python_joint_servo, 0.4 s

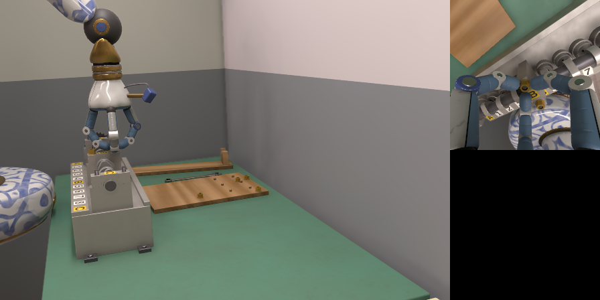R joints 3 3 -6 132 0 46 144, 365 -43 148, 0 0 -100, -89 -46 1, 18, tips 0 -17 132, 15 8 133, -14 9 132. Torso joints 458. Base. Camera 306 -1027 353, 29 93 -22, 95 -30 -4
arm.servo_j([0.045, 0.050, -0.097, 2.298, 0.004, 0.798, 2.521])
arm.gripper.move(0.018)
arm.move_thumb(0.000, -0.017, 0.132)
arm.move_index(0.015, 0.008, 0.133)
arm.move_middle(-0.014, 0.009, 0.132)
torso.move(0.458)
base.move(0.000, 0.000, 0.000)

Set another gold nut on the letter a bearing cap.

arm.servo_j([0.039, 0.092, -0.084, 2.201, 0.007, 0.852, 2.426])
arm.gripper.move(0.020)
arm.move_index(0.016, 0.009, 0.132)
arm.move_middle(-0.015, 0.009, 0.132)
